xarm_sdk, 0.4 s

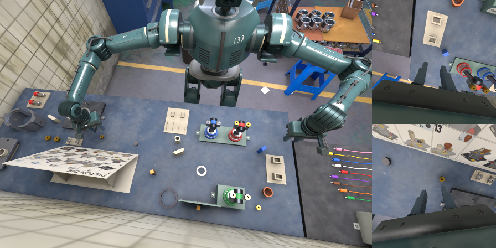R 426 -567 931, -2 0 -100, 45 -89 -1, 36. L 420 322 1033, -1 1 -100, -1 -100 -1, 32. Base. Camera 692 -55 1697, -41 -8 -91, -12 99 -4
right.set_servo_cartesian([425.7, -567.3, 931.4, -179.6, 0.9, 26.9])
right.set_gripper_position(276)
left.set_servo_cartesian([419.9, 322.0, 1033.1, -179.4, 0.6, -0.5])
left.set_gripper_position(244)
base.move(0.0, 0.0, 0.0)

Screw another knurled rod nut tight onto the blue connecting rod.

right.set_servo_cartesian([429.7, -596.9, 902.5, -180.0, 0.9, 27.0])
left.set_servo_cartesian([420.0, 322.1, 1033.1, -179.4, 0.6, -0.5])
